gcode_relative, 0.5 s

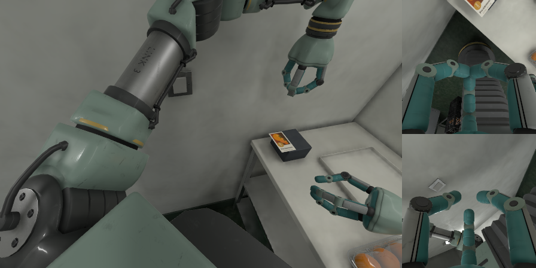R 427 -60 224, 1 95 -30, -93 -10 -35, 27, tips 0 -22 147, 19 11 146, -18 11 146. L 580 105 360, 0 0 -100, 50 -87 0, 0, tips 0 9 133, 7 -2 134, -6 -3 134. Base. Head 39 46. Camera 90 49 624, 54 44 -72, 62 -78 0

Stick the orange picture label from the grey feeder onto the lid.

T1 G91 G1 X41.9 Y41.8 Z26.0 A9.8 B-2.1 C-7.3 S27.2
